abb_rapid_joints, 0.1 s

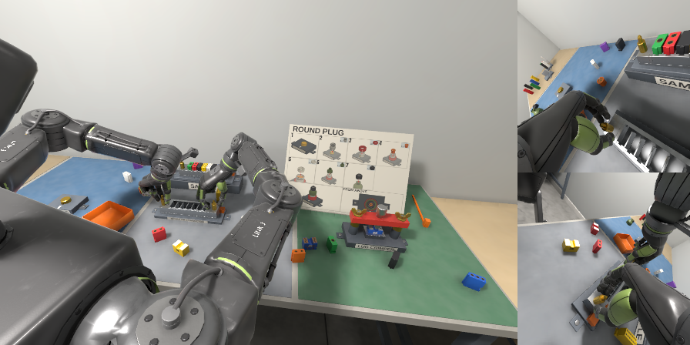R joints 80 4 -78 47 112 -87 -84, 515 40 947, -1 0 -100, -58 82 1, 23, tips 15 28 124, 24 66 125, 7 66 125, -10 40 66, -21 39 59. L joints 98 33 -109 106 71 -105 147, 470 211 946, 1 0 -100, -26 -96 0, 24, tips 15 -27 124, 24 -66 125, 7 -66 125, -10 -40 66, -21 -39 60. Torso joints 432. Base. Camera -27 -326 1463, 79 31 -52, 37 -93 2
T_ROB_R: MoveAbsJ [80.1,3.5,-77.8,46.6,112.0,-87.2,-83.8], vmax, fine, tool0;
T_ROB_R: g_MoveTo 23.0;
T_ROB_R: Set_thumb [14.7,27.7,124.0];
T_ROB_R: Set_index [24.0,65.8,125.4];
T_ROB_R: Set_middle [6.5,65.8,125.0];
T_ROB_R: Set_ring [-10.0,40.4,66.2];
T_ROB_R: Set_little [-21.2,39.0,59.2];
T_ROB_L: MoveAbsJ [97.5,32.9,-108.6,106.0,71.3,-105.2,147.0], vmax, fine, tool0;
T_ROB_L: g_MoveTo 23.5;
T_ROB_L: Set_thumb [15.0,-27.2,124.3];
T_ROB_L: Set_index [23.5,-66.0,125.5];
T_ROB_L: Set_middle [6.6,-65.5,125.0];
T_ROB_L: Set_ring [-9.6,-40.5,65.7];
T_ROB_L: Set_little [-21.4,-39.4,59.5];
Set_torso [432.2];
Set_base [0.0,0.0,0.0];

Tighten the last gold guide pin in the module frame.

T_ROB_R: MoveAbsJ [80.1,3.5,-77.8,46.5,111.9,-87.1,-83.9], vmax, fine, tool0;
T_ROB_R: g_MoveTo 23.1;
T_ROB_R: Set_thumb [14.7,27.3,124.0];
T_ROB_R: Set_index [24.0,65.1,125.4];
T_ROB_R: Set_middle [6.5,65.6,124.9];
T_ROB_R: Set_ring [-10.1,40.2,65.9];
T_ROB_R: Set_little [-21.0,39.6,58.5];
T_ROB_L: MoveAbsJ [97.5,32.9,-108.6,106.0,71.2,-105.1,146.8], vmax, fine, tool0;
T_ROB_L: g_MoveTo 23.9;
T_ROB_L: Set_thumb [15.0,-26.9,124.4];
T_ROB_L: Set_index [23.4,-66.2,125.6];
T_ROB_L: Set_middle [6.6,-65.6,124.9];
T_ROB_L: Set_ring [-9.8,-40.0,64.9];
T_ROB_L: Set_little [-20.7,-39.2,58.9];
Set_base [0.0,-0.1,0.0];
